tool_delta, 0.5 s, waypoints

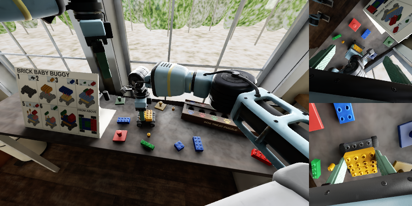R -59 436 401, 0 100 -1, 1 1 100, 62. L -161 154 347, -1 100 0, -42 0 91, 110. Base. Camera 1293, 0 67 74, 100 0 0

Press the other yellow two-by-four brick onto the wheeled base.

R499500523500500500490 L500500500 B500500500
